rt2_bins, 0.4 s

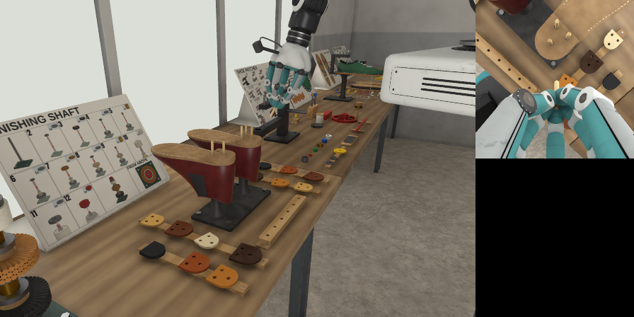R 488 109 271, 13 26 -96, 18 -96 -23, 1, tips 0 -8 147, 10 -3 147, 6 8 149, -4 7 149, -7 -2 148. Camera -109 771 464, 70 -61 -37, -66 -75 -1

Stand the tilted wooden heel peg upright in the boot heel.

0 128 129 136 82 151 125 255 128 128 128 128 128 128 128 128 128 128 128 128 128 128 128
